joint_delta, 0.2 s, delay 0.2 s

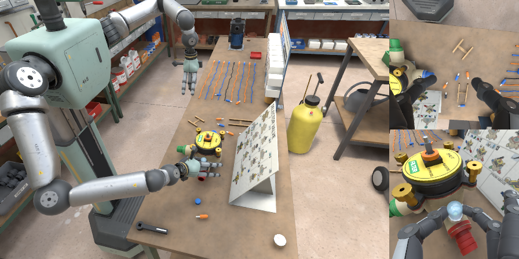R joints 29 39 -48 90 -39 2 126, 575 -53 110, 34 79 -51, 92 -39 1, 17, tips 0 -17 143, 23 84 143, 0 18 147, -23 89 140. L joints 112 58 -110 120 -83 9 60, 454 301 284, 0 0 -100, -1 100 0, 57, tips 0 38 145, 23 -103 129, 0 -36 147, -23 -103 129. Torso joints 819. Base. Camera 725 -681 857, -21 73 -65, 97 23 -5

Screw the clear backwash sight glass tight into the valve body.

R444503524558568420536485t500523489i500501499m500458473r500500500 L500499500499500500500501t500500500i500500500m500500500r500500501 B500500500
